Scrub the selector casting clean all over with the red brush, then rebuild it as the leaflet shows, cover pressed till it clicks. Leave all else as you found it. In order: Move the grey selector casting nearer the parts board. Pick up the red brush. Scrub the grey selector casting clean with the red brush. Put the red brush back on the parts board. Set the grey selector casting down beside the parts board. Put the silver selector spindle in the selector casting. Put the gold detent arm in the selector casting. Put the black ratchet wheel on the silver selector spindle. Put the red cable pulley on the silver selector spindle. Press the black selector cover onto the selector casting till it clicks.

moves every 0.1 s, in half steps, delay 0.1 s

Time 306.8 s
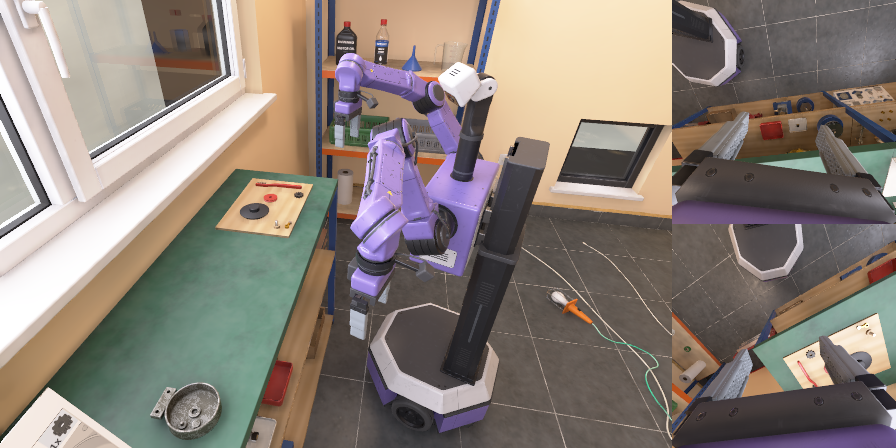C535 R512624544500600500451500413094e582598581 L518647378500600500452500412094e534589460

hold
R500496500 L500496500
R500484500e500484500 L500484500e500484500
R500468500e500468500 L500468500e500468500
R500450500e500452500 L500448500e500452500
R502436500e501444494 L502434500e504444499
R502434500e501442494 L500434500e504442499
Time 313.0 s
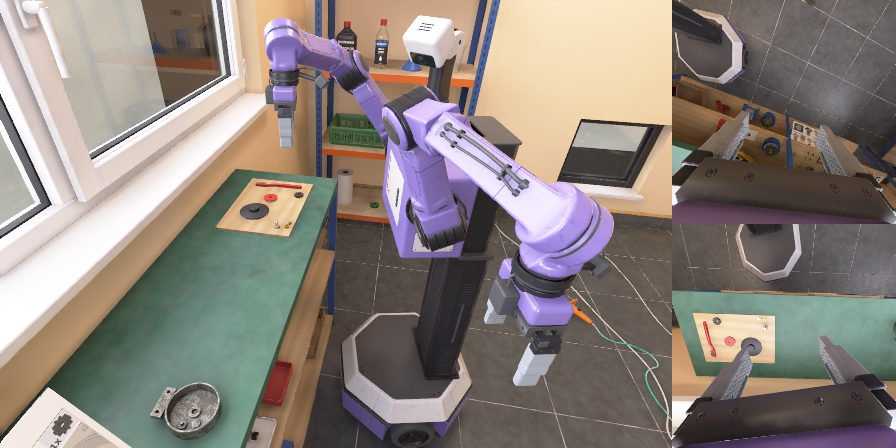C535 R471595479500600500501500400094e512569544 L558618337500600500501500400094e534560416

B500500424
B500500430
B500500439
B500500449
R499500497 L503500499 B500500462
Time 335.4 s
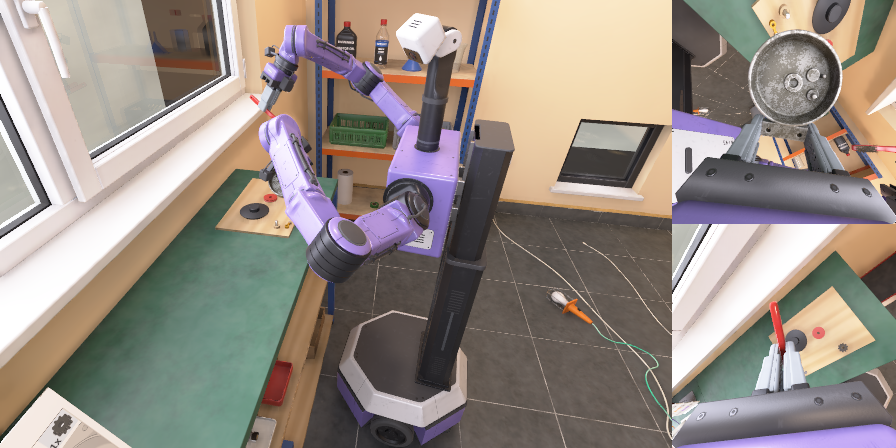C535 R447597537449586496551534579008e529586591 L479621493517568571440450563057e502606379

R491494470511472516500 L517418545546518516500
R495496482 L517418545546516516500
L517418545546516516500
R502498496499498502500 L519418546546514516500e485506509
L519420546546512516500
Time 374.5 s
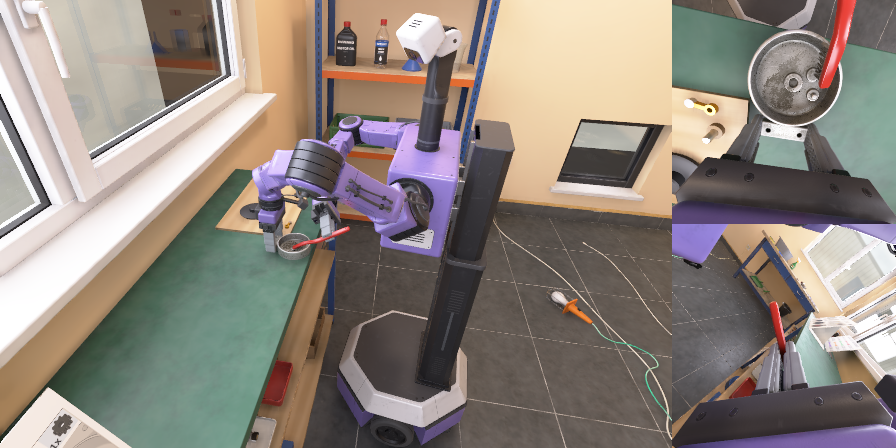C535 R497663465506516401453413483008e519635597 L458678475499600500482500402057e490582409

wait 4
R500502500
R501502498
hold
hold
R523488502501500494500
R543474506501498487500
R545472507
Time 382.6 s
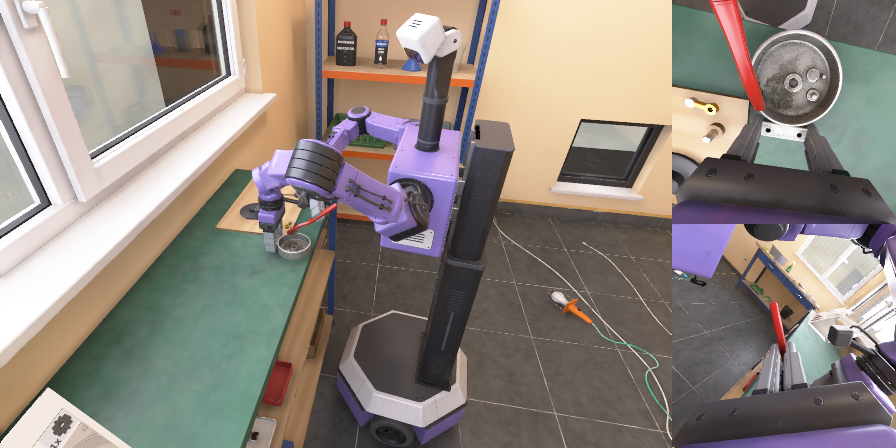C535 R490657482508515401440422483008e526628606 L458678475500600500482500402057e490582409

R492514483507506470500
R505524493
R518520499499502487500
R522510499
R512504499
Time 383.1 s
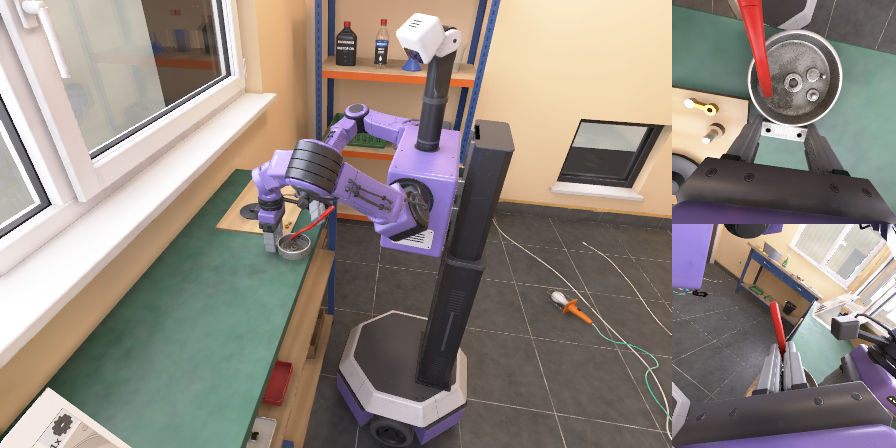C535 R490659479507517402428433483008e524626604 L458678475500600500482500402057e490582409

R484502497
R462502496
R460502496e484502482
R477502497e490502489
R515502496e505504504
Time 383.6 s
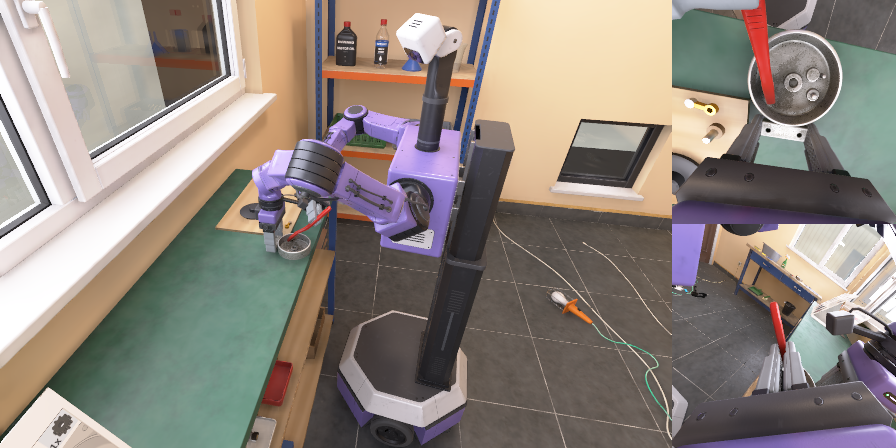C535 R487659478507516402428433484008e523627603 L458678475500600500482500402057e490583409

R544500495e513506515
R546500494
R528500497
R484500497
R449502497
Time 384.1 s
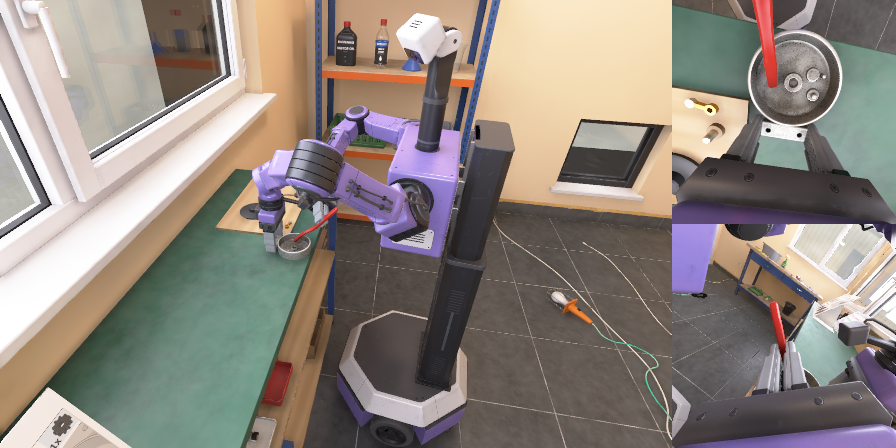C535 R492659477507516402428433484008e524628604 L458678475500600500482500402057e490583409

R445502495
R467502496
R506502496
R534502497
R538500497
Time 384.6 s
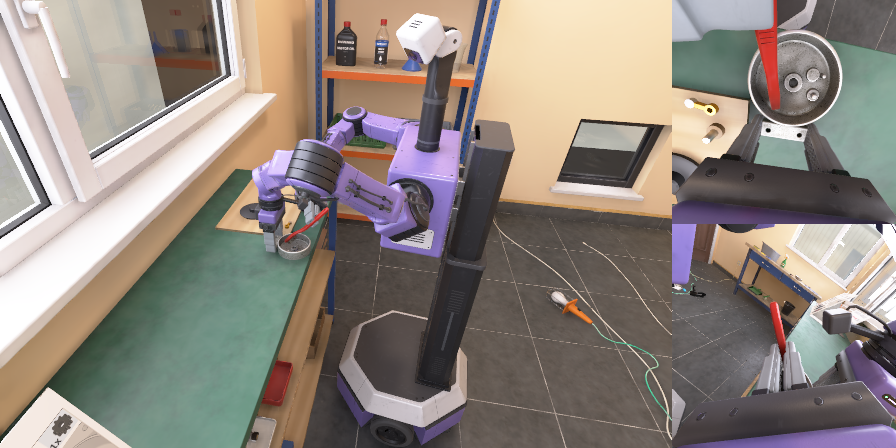C535 R486659477507516402428432484008e522628601 L458678475500600500482500402057e490583409

R522500499
R487500499
R461502498
R459502499
R477502498
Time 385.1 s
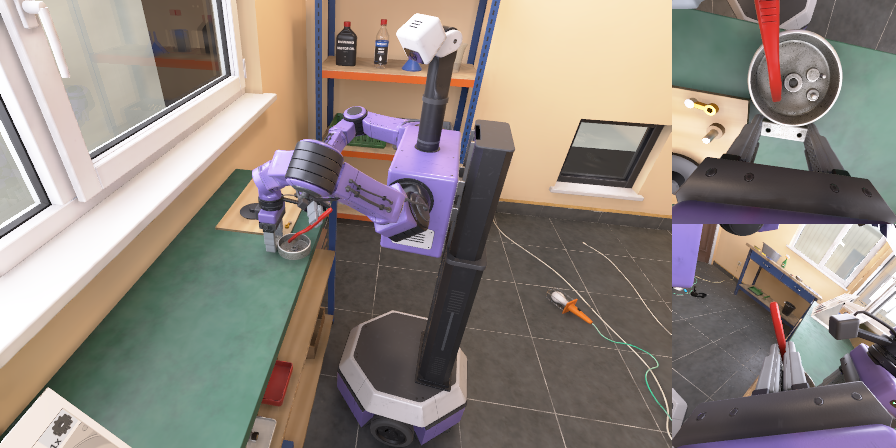C535 R487659476507516402428433484008e522627602 L458678475500600500482500402057e490583409

R511500500
R538500499
R539500500
R522502499
R487500499
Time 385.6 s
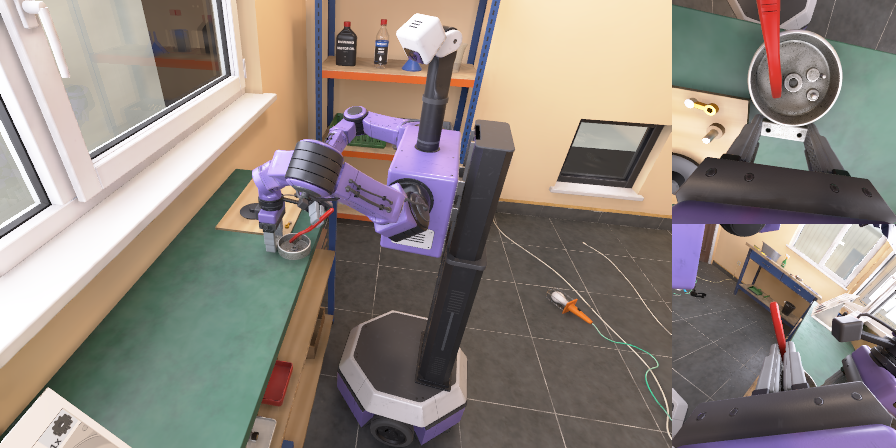C535 R490659476507516402428433484008e522627602 L458678475500600500482500402057e490583409

R460500497
R458502497
R473504497
R508498492
R529492489
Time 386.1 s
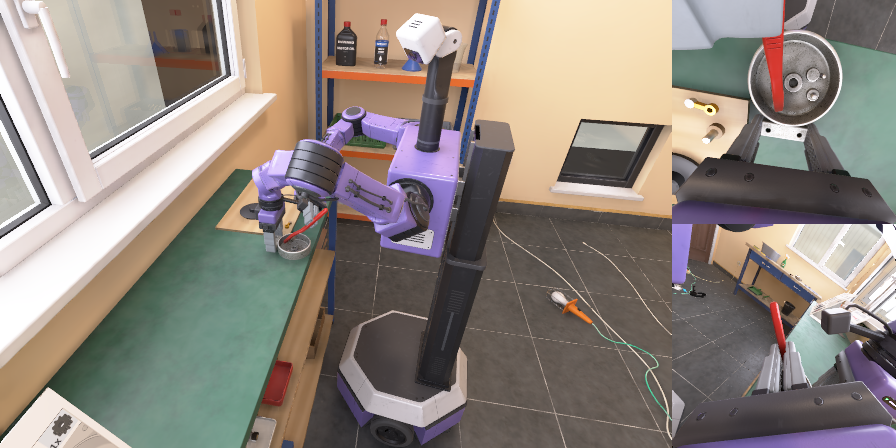C535 R485659476507516402428433484008e521627600 L458678475500600500482500402057e490583409

R533490489
R517492492
R486502496
R462512496
R461512498
